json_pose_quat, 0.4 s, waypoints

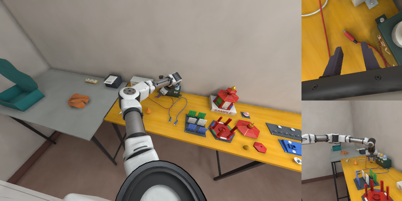R 891 76 47, 18 43 -89, 93 -37 1, 37. Camera 249 16 654, 67 14 -72, 20 -98 0
{"arm": {"position": [0.891, 0.076, 0.047], "rotation": [0.131, -0.803, -0.546, -0.199], "gripper": 0.037}}

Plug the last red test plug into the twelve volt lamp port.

{"arm": {"position": [0.900, 0.102, 0.014], "rotation": [0.135, -0.803, -0.544, -0.201]}}
